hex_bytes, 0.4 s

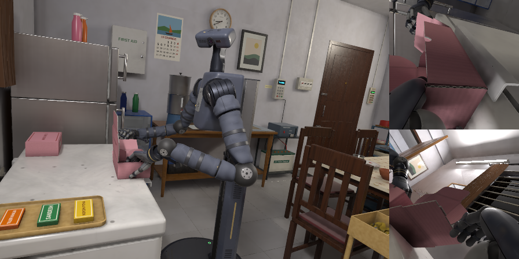R -359 379 1349, -18 44 -88, 19 -86 -47, 51, tips 15 14 124, 21 80 125, 4 80 125, -12 81 121, -27 82 109. L -224 414 997, -59 79 -17, 38 8 -92, 5, tips 12 -38 124, 20 -58 123, 4 -58 125, -12 -60 121, -28 -60 109. Base. Camera 1281, 2 19 98, 99 -10 0

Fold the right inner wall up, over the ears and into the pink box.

82691B9A97F45CC7E7780800800800800800800800800800800800800800800800800800800800800800FFF800800800800800800800800800800800800800800800800800800
